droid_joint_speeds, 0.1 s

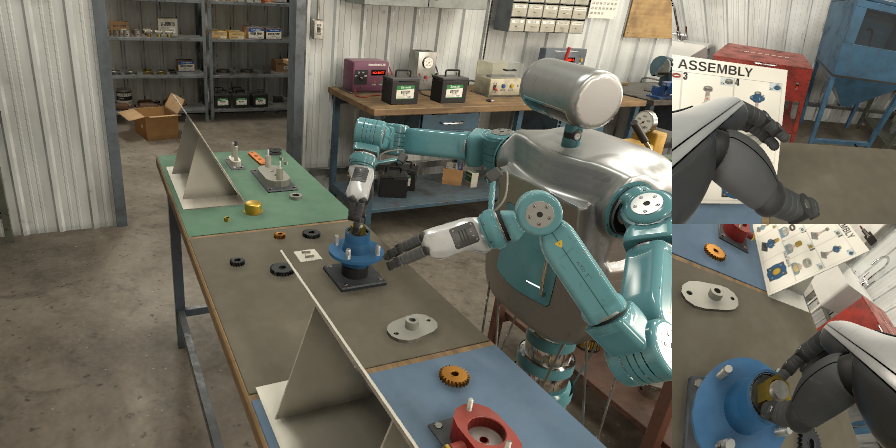R joints 91 50 -68 108 86 -70 6, 514 -152 138, 0 0 -100, 61 79 0, 15, tips 14 26 124, 16 66 125, 6 45 63. L joints 61 43 -21 118 57 -79 80, 563 176 234, 23 -73 -64, -96 -29 0, 70, tips 15 -4 125, 21 -90 126, 4 -90 125. Torso joints 260. Base. Camera 1004 925 657, -34 -85 -40, -94 35 6

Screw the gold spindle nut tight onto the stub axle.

[0.09, -0.04, -0.12, 0.37, -0.81, -0.32, 1.63, 1.00, 0.000, 0.000, 0.000, 0.000, 0.000, 0.000, 0.000, 0.000, 0.000, 0.00, 0.00, 0.00, 0.00, 0.00, 0.00, 0.00, 0.26, 0.000, 0.000, 0.000, 0.000, 0.000, 0.000, 0.000, 0.000, 0.000, 0.000, 0.000, 0.000, 0.00]
